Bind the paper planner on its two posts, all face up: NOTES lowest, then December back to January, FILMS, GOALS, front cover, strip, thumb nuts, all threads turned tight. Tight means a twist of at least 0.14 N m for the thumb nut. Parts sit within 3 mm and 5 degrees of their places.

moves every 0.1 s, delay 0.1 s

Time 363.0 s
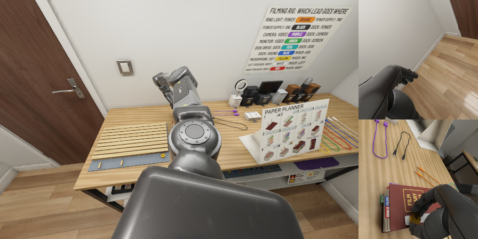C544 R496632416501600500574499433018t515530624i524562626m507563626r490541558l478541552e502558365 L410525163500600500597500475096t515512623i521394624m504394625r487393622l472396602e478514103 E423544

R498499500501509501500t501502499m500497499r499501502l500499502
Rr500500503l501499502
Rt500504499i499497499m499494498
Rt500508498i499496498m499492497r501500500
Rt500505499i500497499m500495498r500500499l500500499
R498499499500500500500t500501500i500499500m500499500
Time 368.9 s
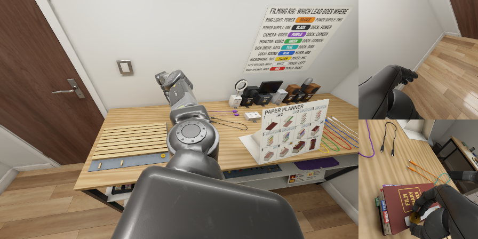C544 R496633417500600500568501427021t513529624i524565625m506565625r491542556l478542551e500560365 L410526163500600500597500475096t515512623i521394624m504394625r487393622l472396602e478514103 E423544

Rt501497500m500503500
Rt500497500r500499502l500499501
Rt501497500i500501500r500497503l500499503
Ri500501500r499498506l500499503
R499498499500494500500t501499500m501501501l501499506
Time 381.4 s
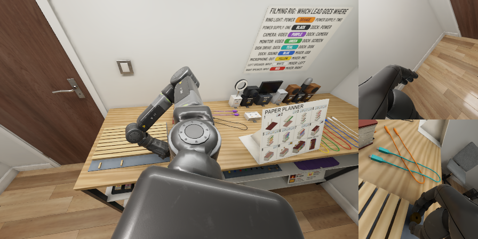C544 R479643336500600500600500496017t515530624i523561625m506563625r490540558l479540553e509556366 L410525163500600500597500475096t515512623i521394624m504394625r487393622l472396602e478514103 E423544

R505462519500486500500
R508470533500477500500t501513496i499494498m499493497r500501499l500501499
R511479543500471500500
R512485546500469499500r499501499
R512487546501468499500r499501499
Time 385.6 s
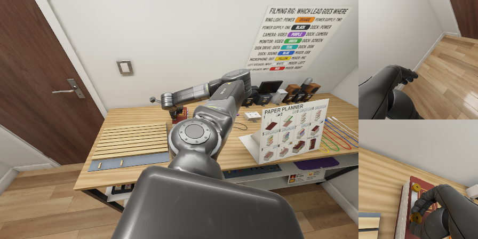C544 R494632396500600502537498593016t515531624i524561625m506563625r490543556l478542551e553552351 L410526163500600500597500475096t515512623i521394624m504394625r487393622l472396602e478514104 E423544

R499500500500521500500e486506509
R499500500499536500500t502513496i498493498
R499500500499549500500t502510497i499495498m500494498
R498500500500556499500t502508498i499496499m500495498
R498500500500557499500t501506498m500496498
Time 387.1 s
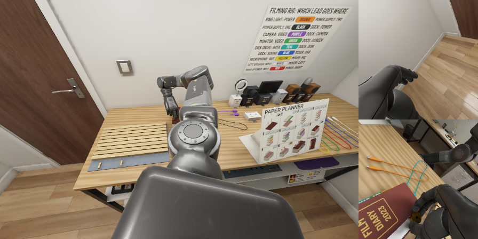C544 R494632397502600497521497402016t516532624i524562625m506563625r490543556l478542551e523555364 L410525163500600500597500475096t515512623i521394624m504394625r487393622l472396602e478514104 E423544

R498499500501519500500t500511497i499492498
R498499500500507501500
hold
hold
Rt500509498i498494498m500493498
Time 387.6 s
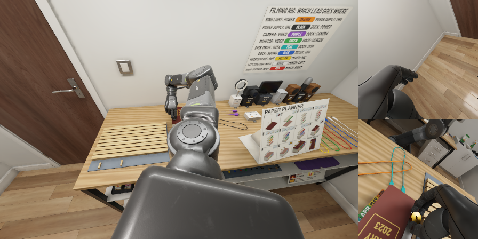C544 R494632397502600497496497400016t516531624i524561625m506563625r490543556l478542551e525555364 L410525163500600500597500475096t515512623i521394624m504394625r487393622l472396602e478514104 E423544

R498500500501499500500t500505499i499497499m500497499
R499500499502499501500t500501500i501500500m500499500
R499499499502493501500t500499500i500501500m500501500
R499497500502482501500t500498500i500502500m500502500
R499496500501468501500t500498500i500502500m500502500
R499494499500456500500t500497500i500502500m500503500
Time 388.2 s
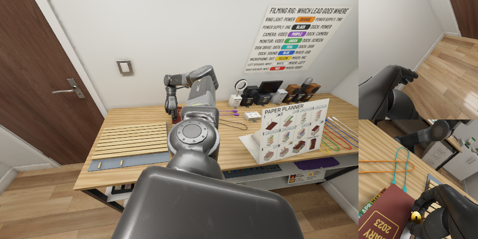C544 R494632397500600500512500401021t516529624i524564626m506565626r490543556l478542551e525554364 L410525163500600500597500475096t515512623i521394624m504394625r487393622l472396602e478514103 E423544

R499494499500449500500i500503500m500503500
R499494499500446500500
R499496499500446500500t499498500i500503500r500499504l500500502
R499498499500446499500l501498505
R499499499500446499500i499501500r500497504l500499503
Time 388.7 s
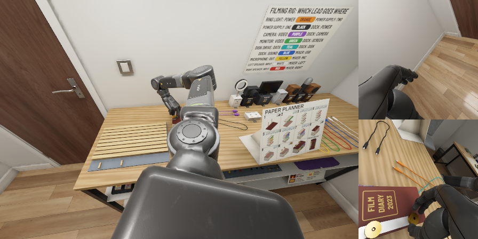C544 R494630397499600499585500448027t516526624i524568626m506569626r490542558l478542552e526554364 L410525163500600500597500475096t515512623i521394624m504394625r487393622l472396602e478514103 E423544

R499499499500445500500r500499505l501498505
R499499499500446500500r500499505l500499504e527498493
R499499499500446500500
R498499499500447500500r500500502
R499499499500446500500r500500501l501500501e535491485
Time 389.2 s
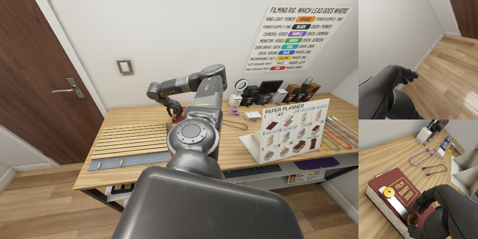C544 R494629397500600499592500540029t515525624i523569626m506569626r490540565l478539559e539550359 L410524163500600500597500475096t515512623i521394624m504394625r487393622l472396602e478513104 E423544

R499499499500446500500r500500501
R499499499500446501500e541489477
R500500499500446501500
R500500499500447501500
R500502499500446500500e530482475
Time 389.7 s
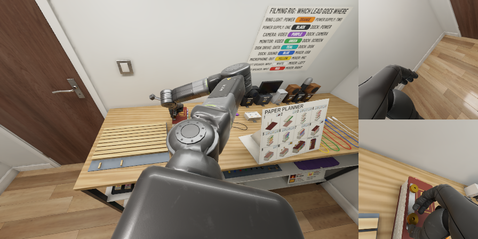C544 R494630396500600499520501598029t515525624i523569626m506569626r490540566l479539559e557545348 L410525163500600500597500475096t515512623i521394624m504394625r487393622l472396602e478514104 E423544

R500503500500446501500
R500505501500452501500
R500504501500463501500
R500503501500478501500
R500501502500490501500
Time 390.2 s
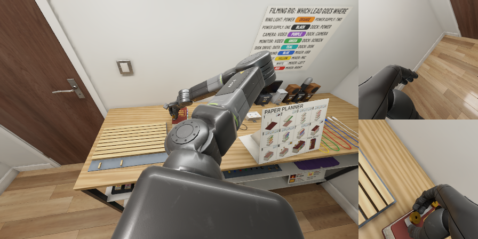C544 R494632396501600500443501582029t515525624i523569626m506569626r490540566l479539559e559534344 L410525163500600500597500475096t515512623i521394624m504394625r487393622l472396602e477514104 E423544

R499500501
hold
hold
hold
hold
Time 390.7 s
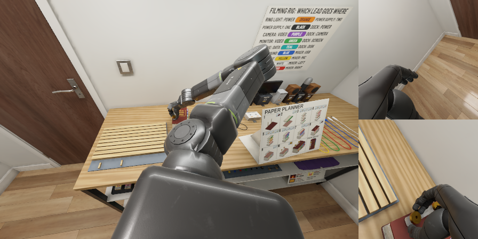C544 R494632396500600500440500580029t515525624i523569626m506569626r490540566l479539559e558533345 L410525163500600500597500475096t515512623i521394624m504394625r487393622l472396602e478514104 E423544

Rt500505500i500494500m500494500
R498498500500501500500
R498498499500504500500
R499499499500508500500t500503499i500498499m500497499
R499499499500515500500t501513496i499494498m499493497r500500498l500500498e511519495
R499499499500523500500t502521493i499490497m499489495r500500497
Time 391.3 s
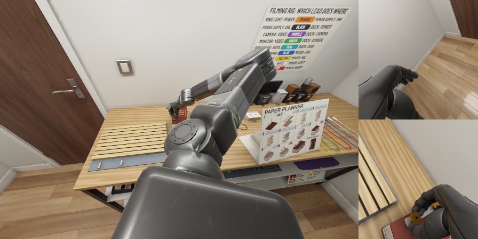C544 R494632396500600500446500584019t515529624i524563625m507564626r490540566l479539559e561537343 L410525163500600500597500475096t515512623i521394624m504394625r487393622l472396602e478514104 E423544

R499499499500538499500t502522492i499489496m499488494l500500497
R498499500500552499500t503522492i498489496m500488494r500500497
R498499500500559499500t503520493m500489495r500500497l501501498e475523523
R498499500500560499500t503519494i498490497m500490496l501501498
R498499500500559499500t503518494i498491497m500491497r500500497l501501498e459517527
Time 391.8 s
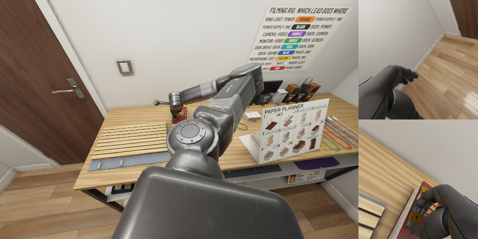C544 R494632396499600500522501598016t515532624i524562625m506562625r490540561l479540556e554549351 L410525163500600500597500475096t515512623i521394624m504394625r487393622l472396602e478513104 E423544

R498499500500560499500t502517495i499492498m500492497l500500498
R499499500500560499500t502515495i498493498m500493497r500501497l500500498
R499499500500560499500t502512497i499494499m500494498l500500498
R499499500499560499500t502510497i499495498m500495498r500501498l500501498
R499499500499560499500t502509498i499496499r500501498
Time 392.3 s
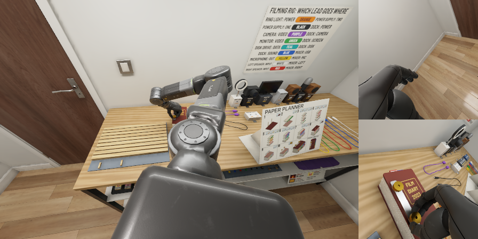C544 R494632397500600501596500529016t515531624i524562625m506562625r490541558l479540553e534553361 L410525163500600500597500475096t515512623i521394624m504394625r487393622l472396602e478514104 E423544

R499499500499560500500t502507498m500496499l500501499
R499499500500560500500i499497499r499501499
R499499500500559500500m500497499r499502500
R499499500500559500500t502507499
R499499500500559500500t502508498i499496499m500496498r500501500
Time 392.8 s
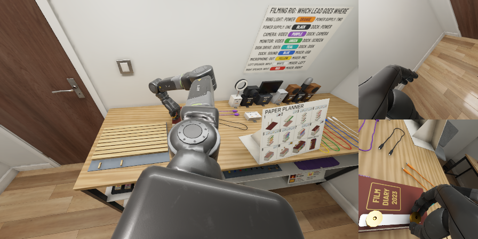C544 R494632397500600500573500431017t515531624i524562625m506563626r490543556l478542551e524554364 L410525163500600500597500475096t515512623i521394624m504394625r487393622l472396602e478514103 E423544

R499499500500558500500t502510498i499495499m500495498
R499499500500548500500t502509498
R499499499500536500500t502508498
R499499499500519500500t502507498m500496498
Rt501505499i499496499m500497499
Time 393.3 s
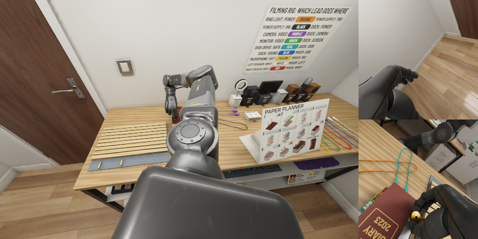C544 R494632397500600499498499400017t515531624i524562626m506563625r490543556l478542551e527554363 L410525163500600500597500475096t515512623i521394624m504394625r487393622l472396602e478514103 E423544

Rt501504499i499497499
Rr500499501l500500501
Rt501504499r500499502l500499502
Rm500498499
Rm500497499
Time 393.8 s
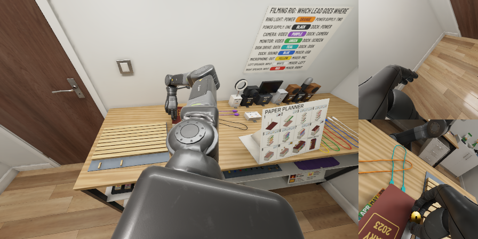C544 R494632397500600499497499400018t515530624i524563625m506563625r490542558l478541553e527554363 L410525163500600500597500475096t515512623i521394624m504394625r487393622l472396602e478514103 E423544

Rt501506499i499496499l501500500
R499499499
Rr500500499
hold
Rt501505498i499497499
Rt501504499i499498499m501498499r500500501
Rt501502500i500499500m500499500r500500501
Rt500500501i500499500m499500500r500500499
Rt500499500i500501500m500501500r500500499
Rt500499500i500502500m500502500
Rt500498500i500503500m500503500
Rt500497500i500503500m500503500
Rt500496500i500504500m500504500r500500502l500500502
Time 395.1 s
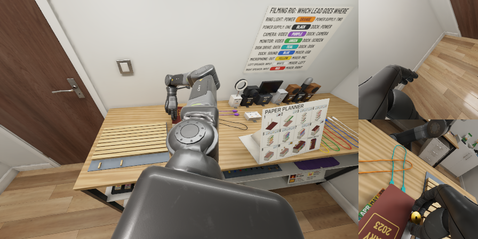C544 R494632396500600499497499400023t515528625i524565626m506566626r490542558l479541553e527554363 L410525163500600500597500475096t515512623i521394624m504394625r487393622l472396602e478514103 E423544

Rr500500504
Rr500499503l501498503
Rr500500502l501498503
Rr500500502l500498503
Rr500500502l500500502
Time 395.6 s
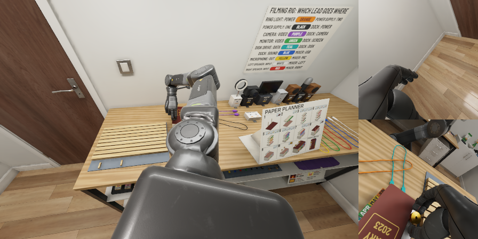C544 R494632396500600499497499400029t515525625i524569626m506569626r490541562l479539557e527554363 L410525163500600500597500475096t515512623i521394624m504394625r487393622l472396602e478514103 E423544

R499497499501494500500r500500502l500500502
R499496500501483500500r500500502
R498494500500469500500r500500502
R497494499500457500500l500500501
R498494499500449500500r500499501
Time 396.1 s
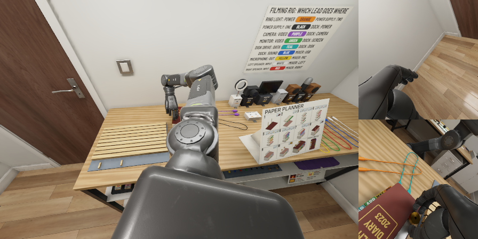C544 R494630397500600500535500406030t515525625i524569626m506569626r490541565l479539559e525554364 L410525163500600500597500475096t515512623i521394624m504394625r487393622l472396602e478514103 E423544

R499495499500446499500r500499501
R499496499500446499500
R498498499500446500500
R499499499500446500500
R499499499500447499500
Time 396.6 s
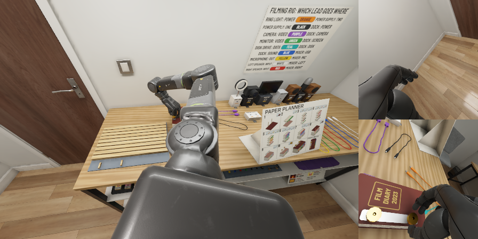C544 R494629396500600500597500474030t515525625i524569626m506569626r490540566l478539559e528553363 L410525163500600500597500475096t515512623i521394624m504394625r487393622l472396602e478514103 E423544

R499499499500446500500e524496493
R499499499500446500500
R499499499500447500500e533492488
R499498499500447500500
R498499499500447500500e535488483
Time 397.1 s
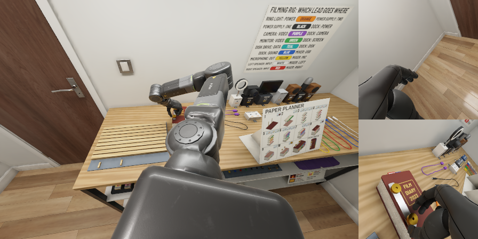C544 R494629396500600499577500564030t515525625i524569626m506569626r490540566l478539559e542549358 L410525163500600500597500475096t515512623i521394624m504394625r487393622l472396602e478513104 E423544

R499500499500447500500
R499500499500446501500
R501500499500446501500e534482474
R500501500500446501500
R500503500500446501500
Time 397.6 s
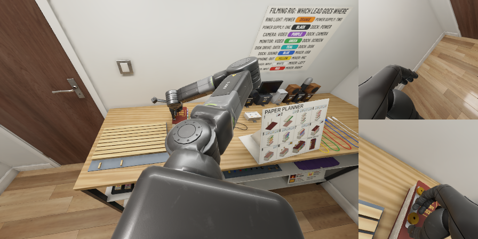C544 R494629396501600499492501600030t515525625i524569626m506569626r490540566l478539559e558540347 L410525163500600500597500475096t515512623i521394624m504394625r487393622l472396602e478513104 E423544

R500504501500453501500
R500505501500464501500
R500504502501478501500
R500501502501490501500
hold
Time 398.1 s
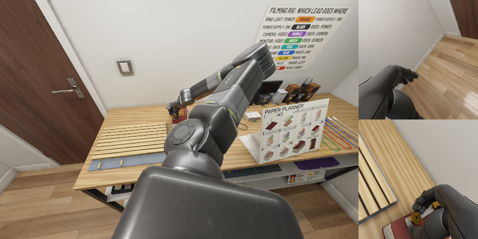C544 R494632396500600500441500581030t515525625i524569626m506569626r490540566l478539559e557532345 L410525163500600500597500475096t515512623i521394624m504394625r487393622l472396602e478513104 E423544

hold
hold
R499500500499501500500t500504500i500496500m501496500
Rt500507500i500494500m501494500e501502500
R498500499499504499500
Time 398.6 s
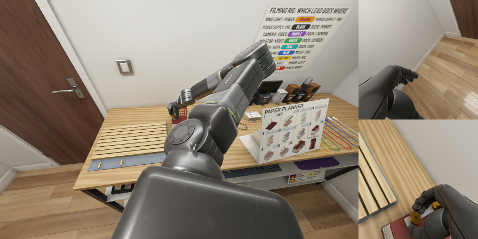C544 R494632396500600500441500581023t515528625i524566626m507566626r490540566l478539559e557532345 L410525163500600500597500475096t515512623i521394624m504394625r487393622l472396602e478513104 E423544

R498500499500509499500t501511497i499494499m500495498r500500499l500501499
R499500499500515500500t500502499i500498499m500498499r500500501l500501500
R499499499500523500500
R498499500500538499500t501502500i500498500m499498500r500500501
R498500500500551499500t501505499i499497499m499497499r500500499
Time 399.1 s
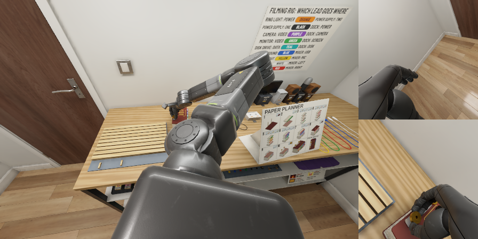C544 R494632396500600499473501596020t514529624i524563625m507564625r490540567l478539559e559540345 L410525163500600500597500475096t515512623i521394624m504394625r487393622l472396602e477514104 E423544

R498499500500557499500t502512497i499494499m499494498r500500497l501500498e477524521
R498499500500559499500t502517495i498493498m500491497
R498499500500561499500t502514496m500492497r500500497l501500497
R499499500500560498500t502512496i499495498m500493497r500500497e458517524
R499499499500560498500t502510497i500496499m500494498r500500497l501500498
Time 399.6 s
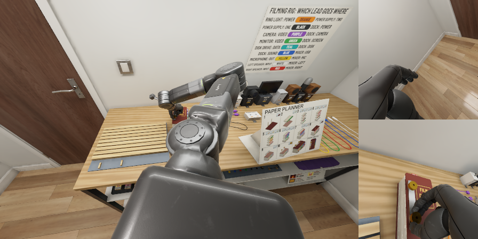C544 R494632396499600499568501573017t514531624i523562625m506564626r490540563l479540556e544550357 L410525163500600500597500475096t515512623i521394624m504394625r487393622l472396602e478514103 E423544

R499499499500560499500t501508498i500497499m500495498r500500497l500500498
R499499500500560499500r500500497l500500498
R499499500499560499500l500500498
R499499499499559499500t501508498r500501497l500501498
R499499499500559499500i499498499
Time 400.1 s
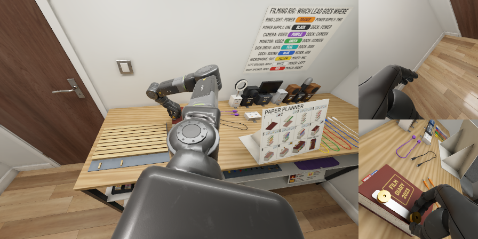C544 R494633397500600499597500476017t514531624i524562625m506564625r491540559l479540553e527554363 L410525163500600500597500475096t515512623i521394624m504394625r487393622l472396602e478514103 E423544

R499499499500559499500t501507498l500501499
R499499499500560500500r499502499l500501499
R499499499500560500500t501509498i499496500
R499498499500558500500t501512497i499495499m500493497
R499498499500548500500t501514496i499494498r500501499l500500499
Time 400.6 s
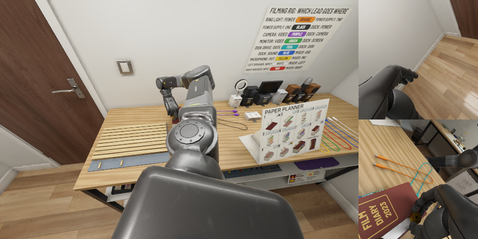C544 R494633396500600499528499404017t515531624i524562626m506564625r490542557l478541552e524555364 L410525163500600500597500475096t515512623i521394624m504394625r487393622l472396602e478514103 E423544

R499499499500535500500t501512496i499495498
R498499499500519500500t500507498i500498499m500496498
Rt500506499l501500500
Rt501507499r500500501l501500501
Rt501509498i499497499m499494498
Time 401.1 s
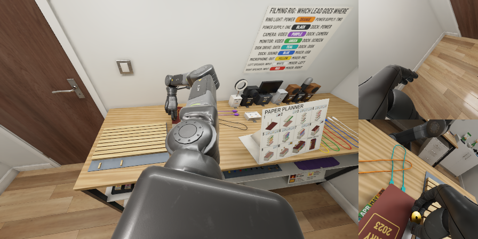C544 R494633396500600499496499400018t514530624i524562625m507564625r490543556l479541551e527554363 L410525163500600500597500475096t515512623i521394624m504394625r487393622l472396602e478514103 E423544

Rt501510497i499496499
Rt500505499i499498500m500497499r500500499
Rt500499500i501500500m501500500r500500499l500500499
Ri500501500m501501500
Rt500498500i500502500m500502500
Rt500498500i500503500m500503500
R499499500t500497500i500503500m500503500
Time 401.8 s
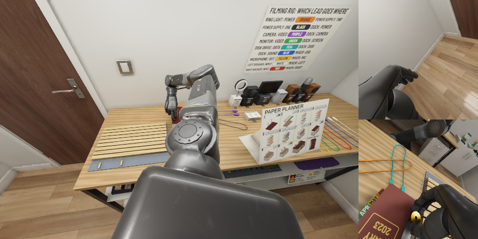C544 R494632396500600499496499400022t514528625i525564625m507566625r490543556l478541551e527554363 L410525163500600500597500475096t515512623i521394624m504394625r487393622l472396602e478514103 E423544

Rt500496500i500504500m500503500
Rr500498502l500499501
Rr500497504l501498505
Ri499501500m499500500r500498506
R499498499500494500500t501500500l500499503
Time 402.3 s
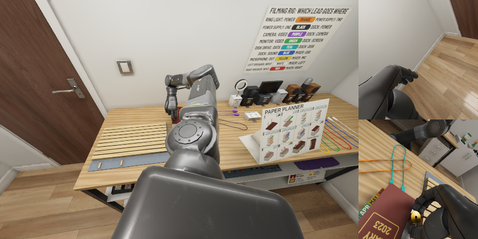C544 R494632397500600499496499400029t514524625i524568625m507569625r490540560l479539555e527554363 L410525163500600500597500475096t515512623i521394624m504394625r487393622l472396602e478514103 E423544

R499496499500483500500r500499503l500500502
R499494499500469500500r500500502l500500502
R498494499500457500500r500500502
R498494499500449500500r500500502l500500502
R498495499500447500500r500500502l500500502
